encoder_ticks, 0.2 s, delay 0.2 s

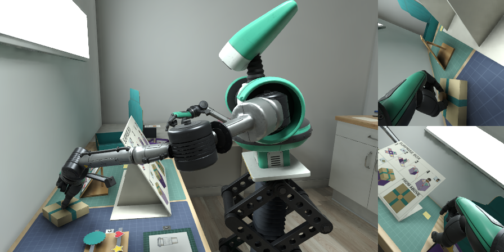R joints -21 33 42 134 87 -60 -35, 408 -318 163, 43 26 -86, 73 47 51, 29, tips 15 16 124, 15 78 126, 6 43 74, -10 40 66, -21 39 60. L joints 86 49 -92 69 122 -36 -88, 670 239 50, 47 4 -88, -20 98 -7, 8, tips 15 -31 124, 15 -63 125, 6 -44 70, -10 -40 62, -21 -40 56. Torso joints 218. Base. Camera 239 940 454, 6 -98 -20, -100 -7 2
1813,2427,2529,3568,3043,1361,1647,29,15,16,124,15,78,126,6,43,74,-10,40,66,-21,39,60,3026,2605,996,2833,3439,1637,1048,8,15,-31,124,15,-63,125,6,-44,70,-10,-40,62,-21,-40,56,218,0,0,2048

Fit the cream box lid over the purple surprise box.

1813,2427,2529,3568,3042,1361,1647,30,16,16,124,15,78,126,6,43,74,-10,40,66,-21,39,60,3058,2621,1000,2858,3417,1613,1087,0,17,-50,117,18,-46,119,6,-44,66,-10,-40,58,-21,-40,53,218,0,0,2048
